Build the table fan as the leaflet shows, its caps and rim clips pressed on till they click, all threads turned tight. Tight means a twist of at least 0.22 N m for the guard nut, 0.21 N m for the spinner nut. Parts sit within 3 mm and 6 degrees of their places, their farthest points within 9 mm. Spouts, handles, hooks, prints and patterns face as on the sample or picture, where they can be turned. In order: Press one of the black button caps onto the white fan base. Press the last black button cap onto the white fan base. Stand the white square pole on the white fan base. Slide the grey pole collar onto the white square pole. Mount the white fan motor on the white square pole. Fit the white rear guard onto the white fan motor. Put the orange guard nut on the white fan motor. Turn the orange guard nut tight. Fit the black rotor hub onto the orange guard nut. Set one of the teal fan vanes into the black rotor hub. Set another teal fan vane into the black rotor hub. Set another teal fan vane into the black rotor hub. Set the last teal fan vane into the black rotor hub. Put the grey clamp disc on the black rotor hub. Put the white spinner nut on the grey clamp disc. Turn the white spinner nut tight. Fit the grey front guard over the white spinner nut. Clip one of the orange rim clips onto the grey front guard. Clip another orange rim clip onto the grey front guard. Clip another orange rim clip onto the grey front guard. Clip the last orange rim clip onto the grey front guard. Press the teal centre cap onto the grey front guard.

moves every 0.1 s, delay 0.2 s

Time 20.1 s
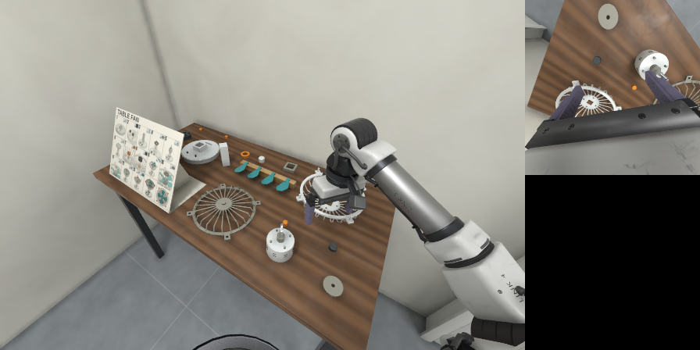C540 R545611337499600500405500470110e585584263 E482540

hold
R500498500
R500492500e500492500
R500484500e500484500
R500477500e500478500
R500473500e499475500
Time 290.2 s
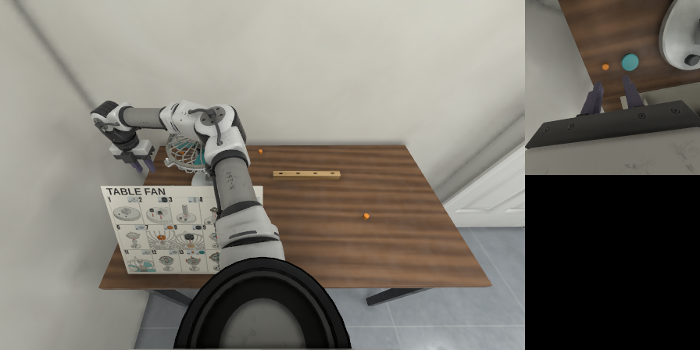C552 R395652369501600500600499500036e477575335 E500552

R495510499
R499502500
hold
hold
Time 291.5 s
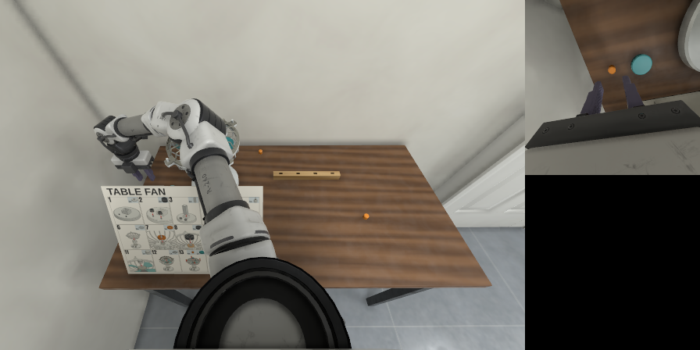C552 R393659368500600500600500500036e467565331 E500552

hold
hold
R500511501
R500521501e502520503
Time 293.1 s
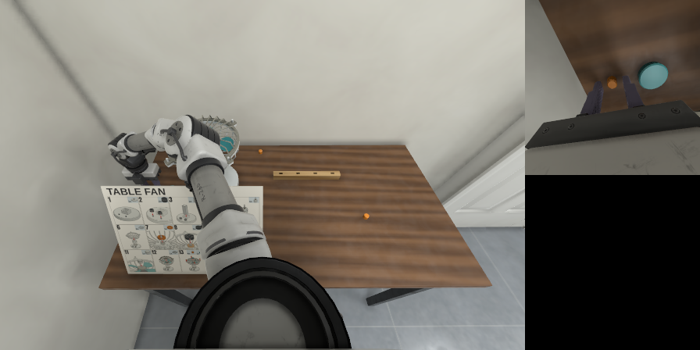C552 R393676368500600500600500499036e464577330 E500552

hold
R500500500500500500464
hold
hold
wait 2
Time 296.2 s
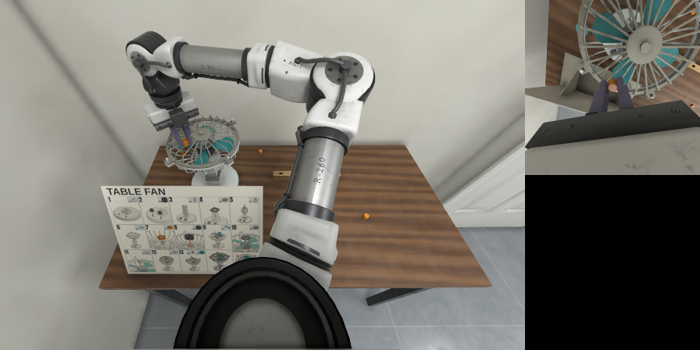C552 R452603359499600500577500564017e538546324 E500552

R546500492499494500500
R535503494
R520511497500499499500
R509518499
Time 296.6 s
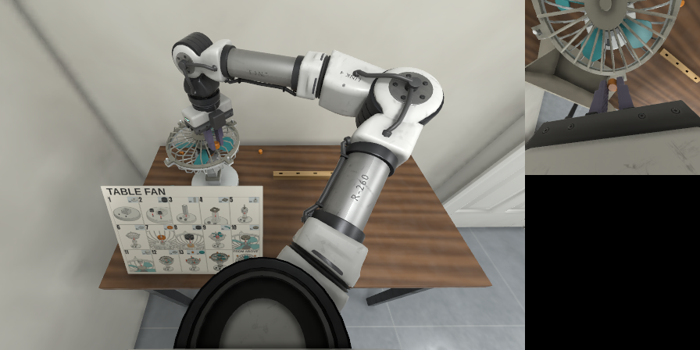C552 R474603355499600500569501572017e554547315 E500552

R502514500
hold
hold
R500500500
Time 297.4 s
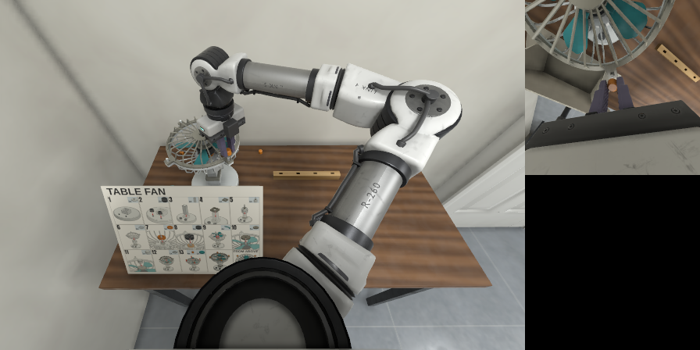C552 R476609355500600500569500572017e556550314 E500552

hold
hold
hold
R500501500
R500504500
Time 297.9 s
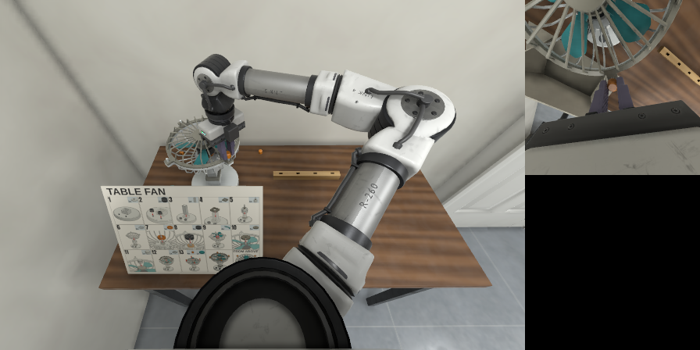C552 R476612356498600500569501572017e557551315 E500552

R500506500
R500506500
R500505500
R500505500501500500500
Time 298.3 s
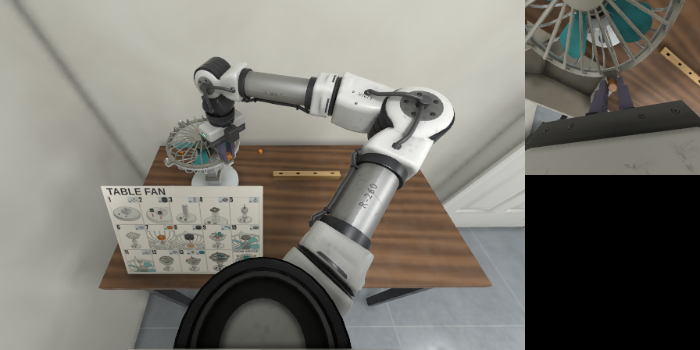C552 R476614356498600500569501572017e557552315 E500552

R501504499501500501500
R501502499501500501500
hold
hold
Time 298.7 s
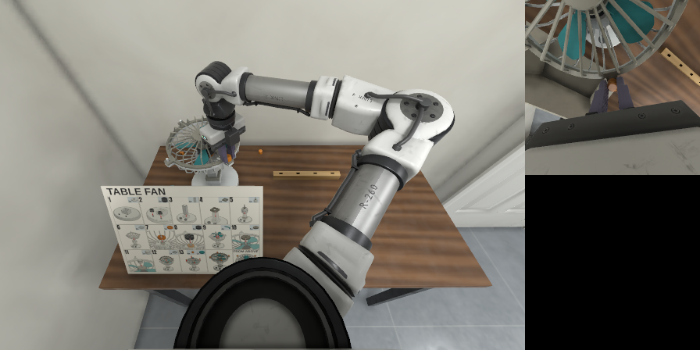C552 R476615356497600501569501572017e558553315 E500552

R500502500
R501503499502500501500
R502505498503500502500
R502506497503500503500
R502507498502500503500
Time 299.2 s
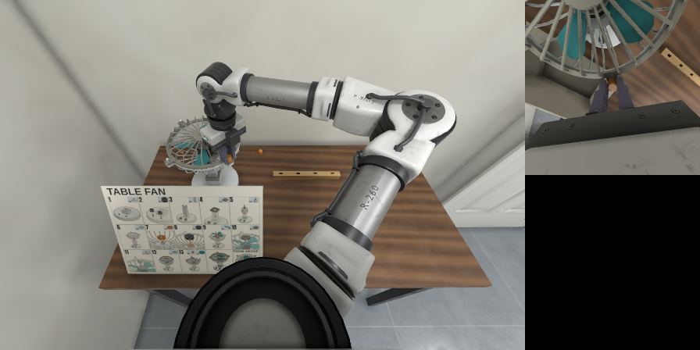C552 R476616355497600503569500572017e559553314 E500552

R502507499502500502500
R501508500502500502500
R500510500502500502500
R499511501502500503500
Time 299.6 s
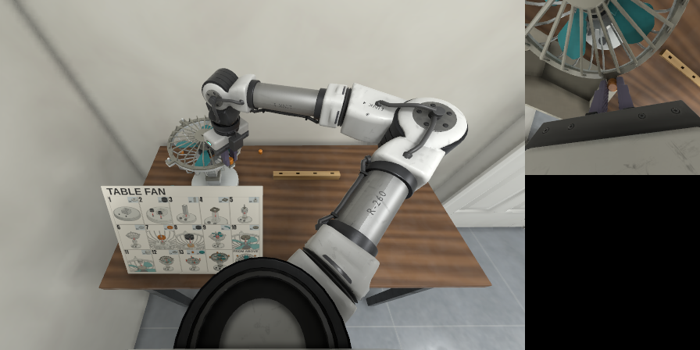C552 R477617355493600506569500572017e562555312 E500552

R498512502503500503500
R498514503503500503500
R497515503503500503500
R499501502499500500500
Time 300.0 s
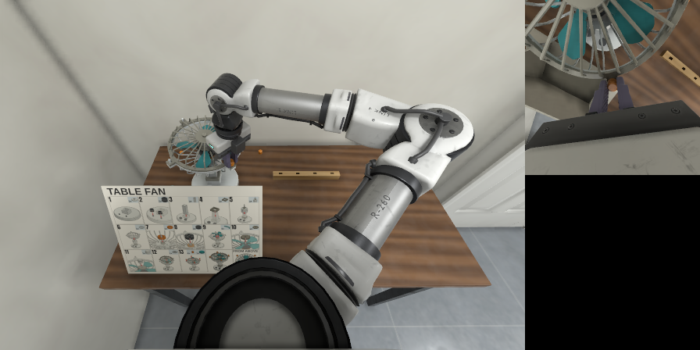C552 R478618354490599509569500572017e564557310 E500552

hold
hold
hold
hold
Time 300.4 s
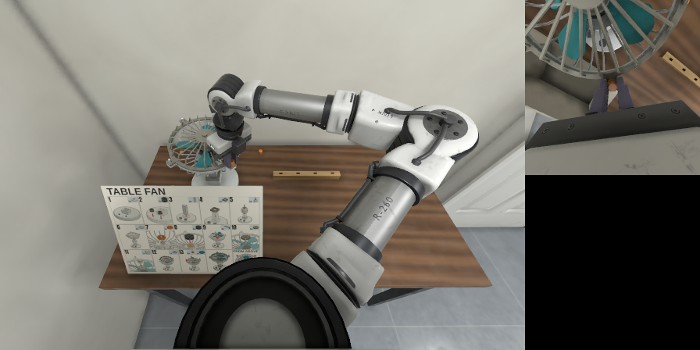C552 R478618354490599509569500572017e564556310 E500552

hold
R498500503498500497500
R495497505495500494500
R494495507494500493500
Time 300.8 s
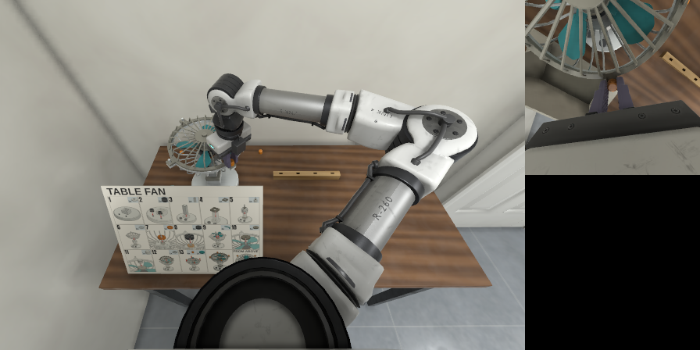C552 R478618354491599508569500572017e563556310 E500552

R494495507494500493510
R496497505496500496509
R498500502498500498500
hold
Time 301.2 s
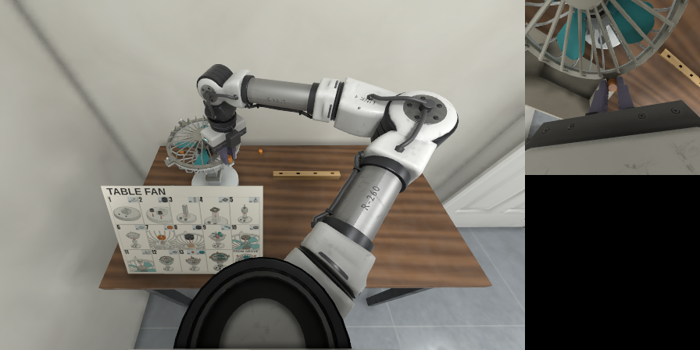C552 R476615356499600501569500572017e556552316 E500552

R500498500
R500489500
R500480500
R502476502
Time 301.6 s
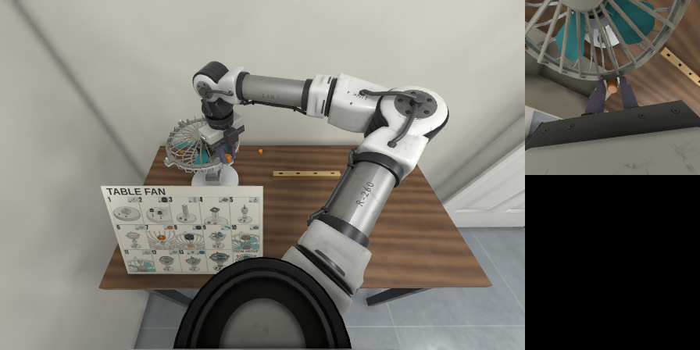C552 R476615356500600500569500572026e555552316 E500552

R507476505
R517479512
R524482518
R525487519
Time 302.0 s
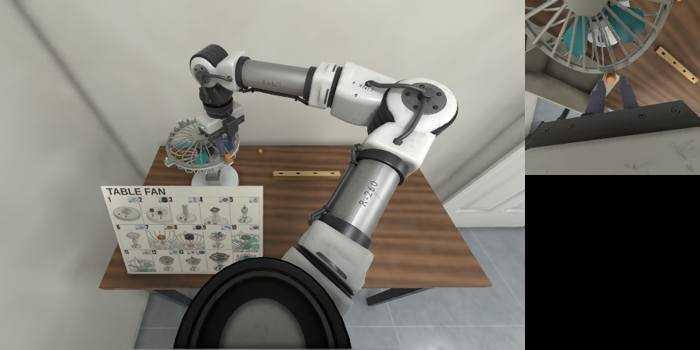C552 R479605359500600500569500572026e556548314 E500552

R520491515
R511496508
R504499503
hold
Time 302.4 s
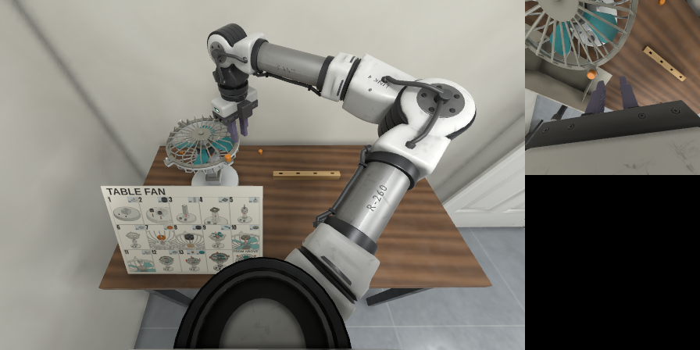C552 R487601365500600500569500572026e559547311 E500552

R500500500
hold
B503504500
B508512500
B514521500
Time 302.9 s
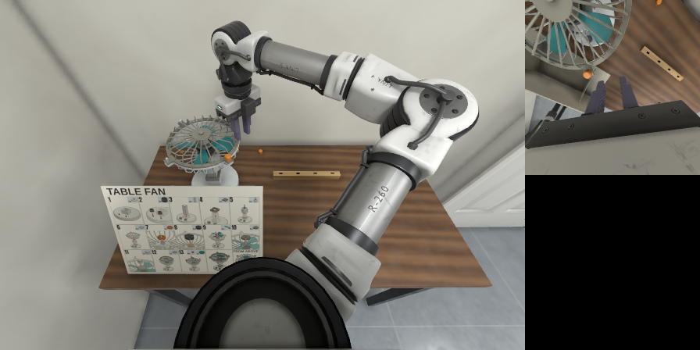C552 R487600365500600500569500572026e559547311 E500552

B520529500
B524535501
B526538501
B527539501
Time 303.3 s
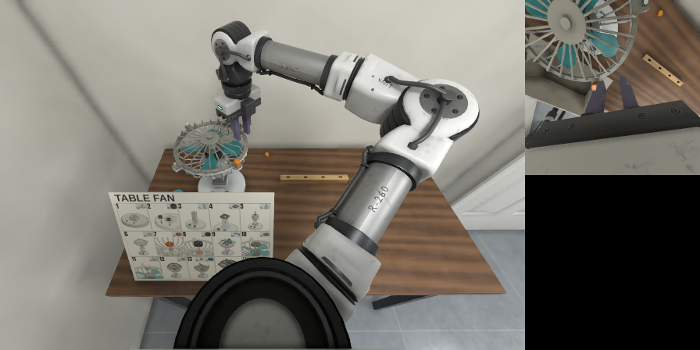C552 R487600365500600500569500572026e559547311 E500552

B526538500
B524535500
B520530500
B515523500
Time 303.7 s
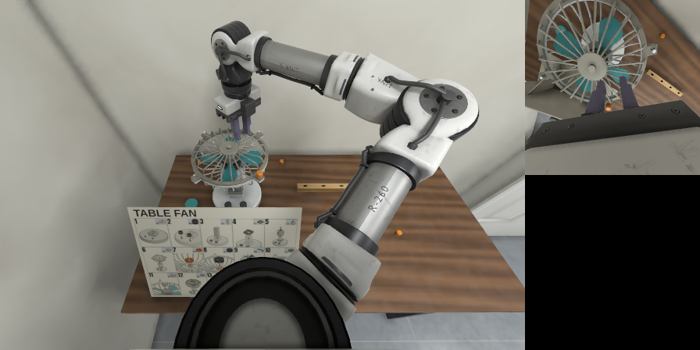C552 R487601365500600500569500572026e561547310 E500552

B510514500
hold
hold
hold
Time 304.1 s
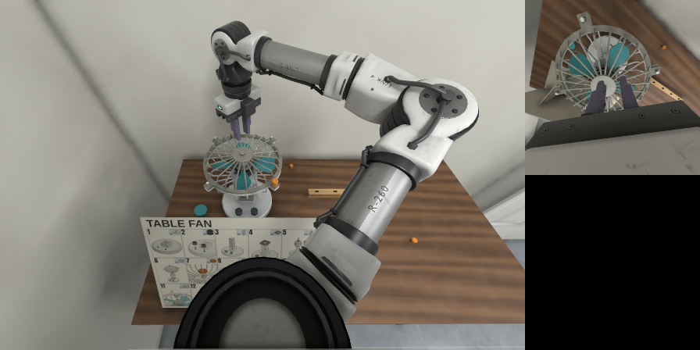C552 R487601365500600500569500572026e559547311 E500552

hold
hold
hold
hold
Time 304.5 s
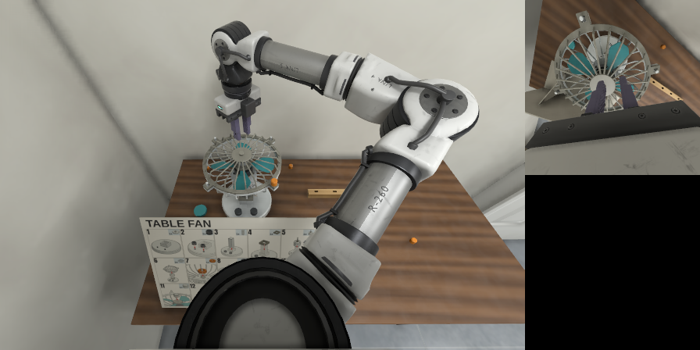C552 R487601365500600500569500572026e559547311 E500552

R502500501500500500510
R510501506500499500500
R521503513500497500500
R533505520500492500500
R539508524500486500500
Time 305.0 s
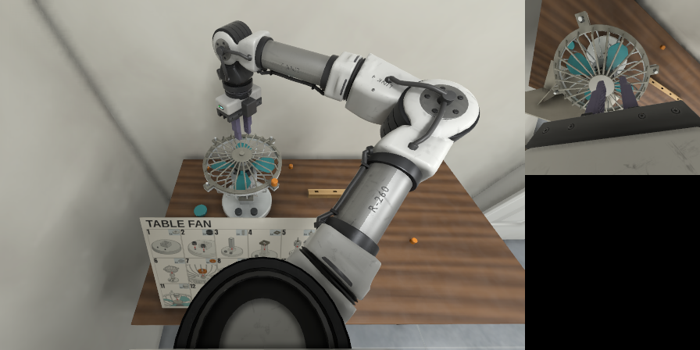C552 R490601366500600500569500573026e560548311 E500552

R538509523500482500500
R533508520500481500500
R529508518500481500500
R527510517500481500500
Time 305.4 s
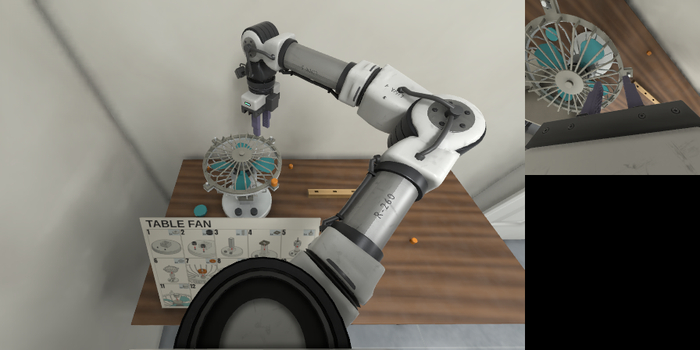C552 R504604375500600499552500585036e564554309 E500552

R524516515500480500500
R522521514501480500500
R520524512501480500500
R519525512500481500500
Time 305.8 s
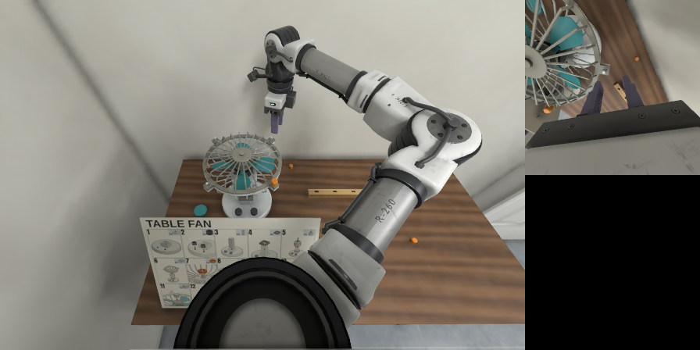C552 R515609382500600499527501596036e566559308 E500552

R518526511500481500500
R518526511500481500500
R519526511500481500500
R518526511500480500500
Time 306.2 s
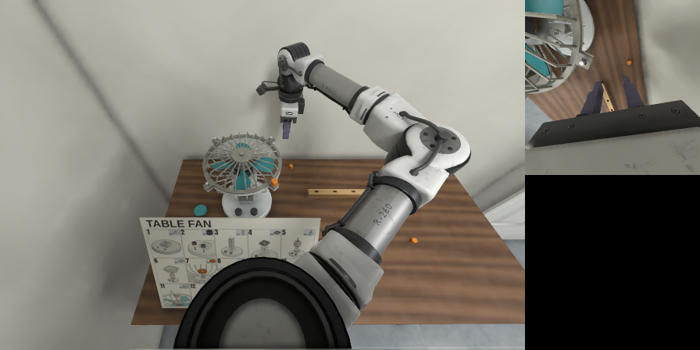C552 R524621387500600499497501600036e568566309 E500552

R518527511501480500500
R518526512501481500500
R519526512500481500500
R517526511500480500500
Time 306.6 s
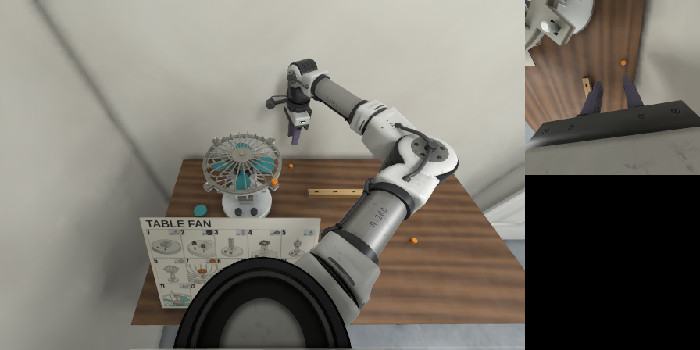C552 R531632392500600500469500595036e568572309 E500552

R516527510501480500500
R515528509501481500500
R512531507500481500500
R507536505500481499500
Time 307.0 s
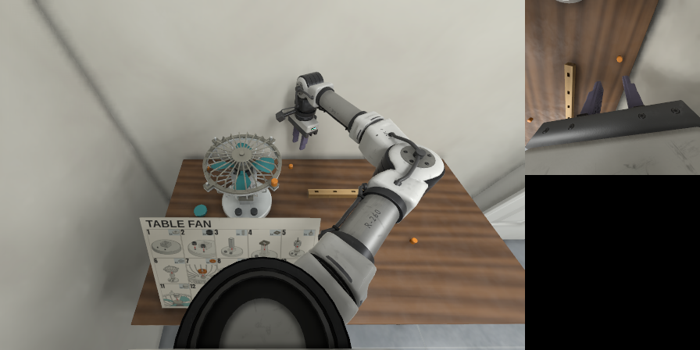C552 R538643396499600500444500583036e567578310 E500552

R504543503500482499500
R501547502501485500500
R497542502501491500500
R491530503
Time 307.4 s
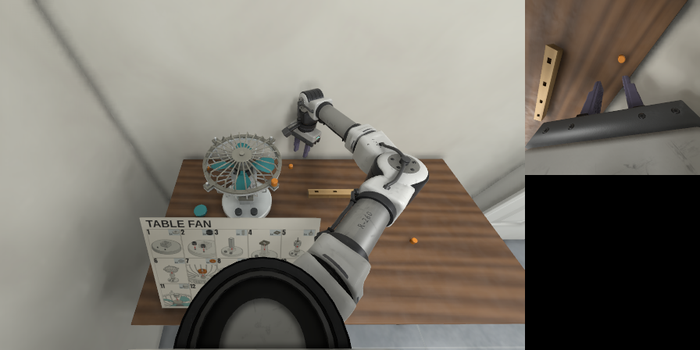C552 R540658397500600499427501568036e565586312 E500552

R484515505500499500500
R480506506
R485501504
R494500502
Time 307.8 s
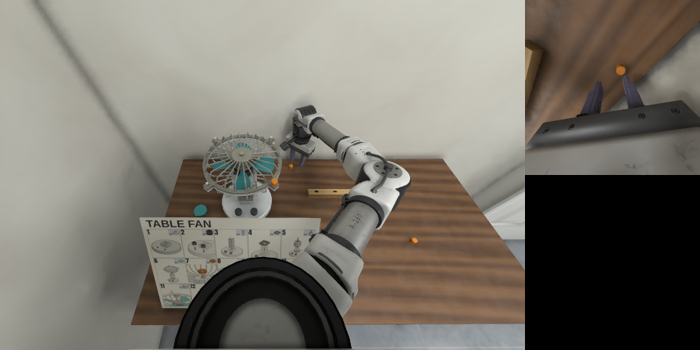C552 R536669398500600500423500564036e561590315 E500552

hold
hold
R500510500
R499519500
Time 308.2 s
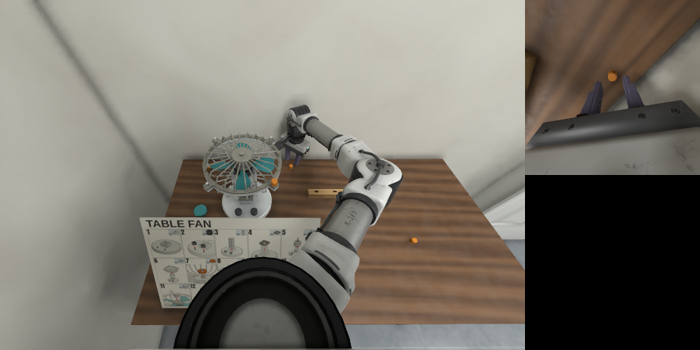C552 R533669399500600500423500564036e560591316 E500552

R499522500
R500516500
R500509500
hold
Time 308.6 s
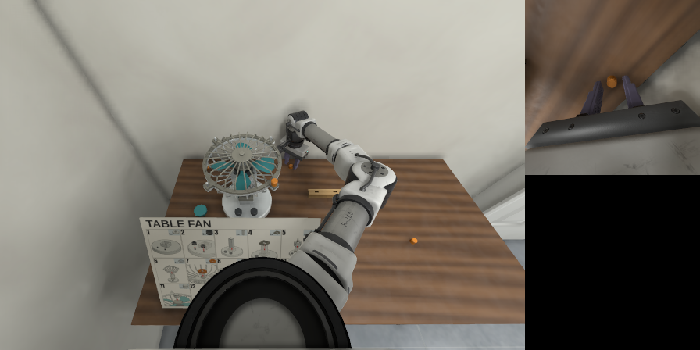C552 R533677399500600500423500564036e559594316 E500552

R500500500
R500500500500500500464
hold
hold
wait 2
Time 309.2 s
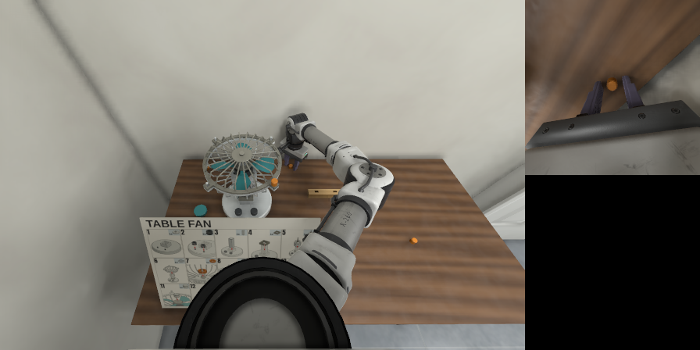C552 R533677399500600500423500564035e558595316 E500552

hold
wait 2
R503493499
R508487497
R516485495
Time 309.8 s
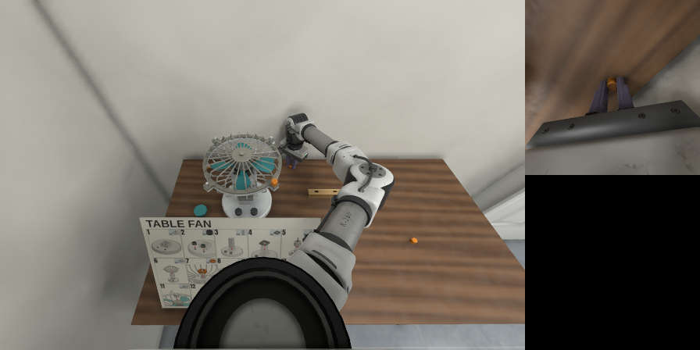C552 R533676399500600500423500564017e559594316 E500552

R520486493
R515475495
R507460498
R500447498
